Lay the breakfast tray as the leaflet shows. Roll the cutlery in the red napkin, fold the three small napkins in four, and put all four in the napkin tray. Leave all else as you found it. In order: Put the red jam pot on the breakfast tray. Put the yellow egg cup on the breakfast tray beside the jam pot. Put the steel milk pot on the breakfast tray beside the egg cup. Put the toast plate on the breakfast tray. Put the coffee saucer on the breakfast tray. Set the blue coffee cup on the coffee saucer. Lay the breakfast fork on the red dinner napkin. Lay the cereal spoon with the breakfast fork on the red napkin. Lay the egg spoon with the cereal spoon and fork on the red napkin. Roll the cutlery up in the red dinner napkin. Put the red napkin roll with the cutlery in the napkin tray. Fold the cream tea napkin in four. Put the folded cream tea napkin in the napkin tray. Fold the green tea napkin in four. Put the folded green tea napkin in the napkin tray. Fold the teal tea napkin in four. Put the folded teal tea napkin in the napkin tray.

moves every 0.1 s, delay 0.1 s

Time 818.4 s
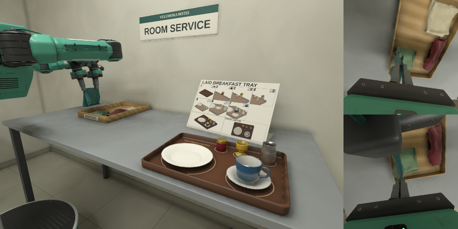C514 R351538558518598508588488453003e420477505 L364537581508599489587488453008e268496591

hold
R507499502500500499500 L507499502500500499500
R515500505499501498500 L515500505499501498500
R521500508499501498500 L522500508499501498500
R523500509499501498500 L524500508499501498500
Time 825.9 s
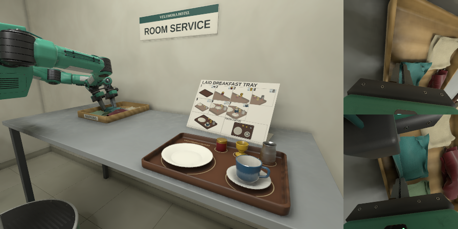C514 R371578588538592495580464452003e400498517 L386579610528593477580465452008e288515580

hold
R501499499
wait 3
R501499498500500500511 L500499498500500500510
R502499497 L501499497500500500508
hold
hold
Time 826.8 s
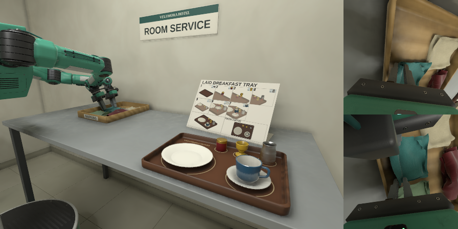C514 R371578587538592495580464452014e401498516 L386579610528593477580465452016e288515580

hold
R499493500 L498494499
R498488500 L498489500
R498486499 L498486500
R498486498 L498486499
R498484496500500502500 L499484499501500501500
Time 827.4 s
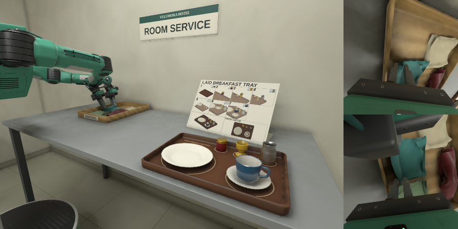C514 R371574588538592495580464452014e402495517 L385575610528593477580465452016e286513581

R498482494501500503504 L500481500502500502503
R498480491501501504500 L502480500503499503500
R498480490501501505504 L503480499504499504500
R498480490501500505500 L504478498504500504500
R498481491502500505500 L503479499503500503500
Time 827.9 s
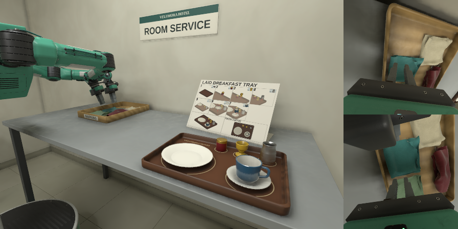C514 R370565584532595496582470451019e409490513 L386565611523596482582471451019e288507583

R498482492501501504500 L502482499503500503500
R499487493501501503500 L501487499
R498492496 L501492499501500501500
hold
hold
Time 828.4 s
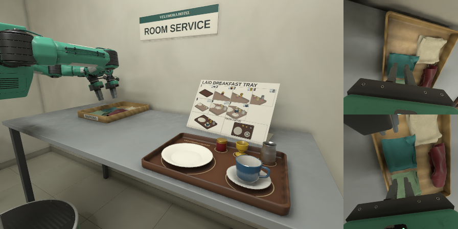C514 R369558581527596498583476450019e412488511 L388559611520597485583475450019e290503583

hold
R500495493500500501505 L493493496501499501506
R501489486500501503512 L486487494502498502513
R501484481500502504500 L480481492503497503500
R500482477500502504506 L477478491503497504508
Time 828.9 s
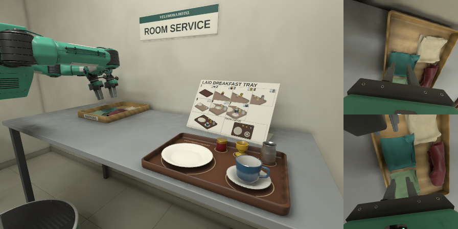C514 R369556578524597498583478449031e417486508 L384556610518598488584478451032e284501586

R501481476500502504500 L476477491503497505500
R501481476500502505507 L476478491502497504507
R501481477500502505500 L475479491502497504500
R501482477501502505506 L474479490502497504507
R501483476501502504500 L474482489502496504500
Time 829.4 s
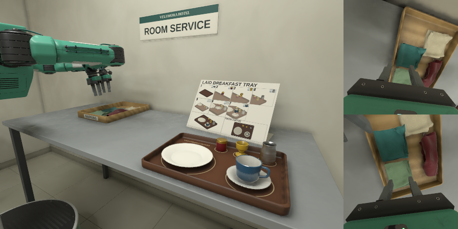C514 R370546566516599498583485446050e427483499 L371544606512599494588486455054e272495590

R502484475500502504508 L472485487501496504507
R504485474500503504500 L470487486501495503500
R505486473500505504508 L469489486501494503507
R506488471500506503500 L468491485500494503500e474503502
R507490471500506503508 L468491485500494503506e476501502
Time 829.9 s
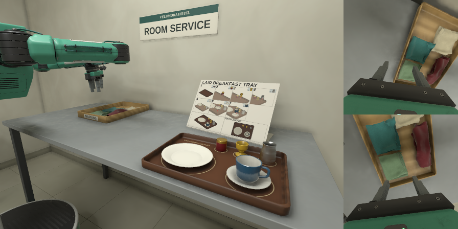C514 R372538552509600499580492440066e436481489 L355537599507600497593493464068e258493593

R507490470501505503500 L468492485500494502500
R507490470500505503507 L469491485501494502507
R507489471500506503500 L469490485501494503500
R507490471500506503506 L469491485500494503506
R506492473501505503500 L471492486500495502500
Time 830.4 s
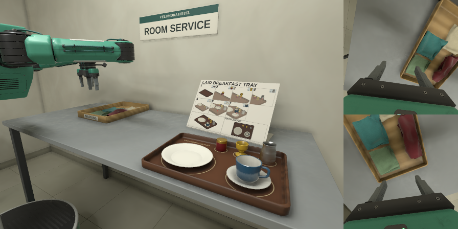C514 R375534538504600499574497433087e444480475 L340533592503600500596497474087e244492593

R505493477500504503503 L473493487500495502500
R504494482500503502500 L479494490500496502500
R503495487500503501500 L485496493500497502500
R501497493 L492498496
L497499498500500501503
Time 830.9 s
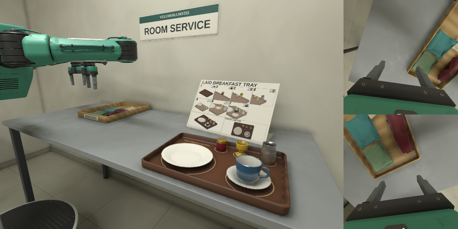C514 R378531529500600500569500428090e448480467 L328531587500600500598500481087e236491593

hold
R500500499
hold
hold
hold
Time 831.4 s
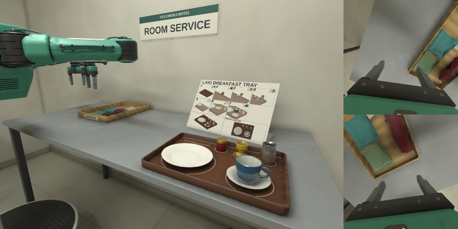C514 R378531529500600500569500428090e448480467 L328531587500600500598500481090e236491593

hold
hold
hold
hold
hold
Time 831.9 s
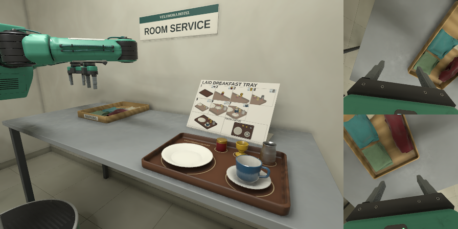C514 R378531529500600500569500428090e448480467 L328531587500600500598500481090e237491593

done
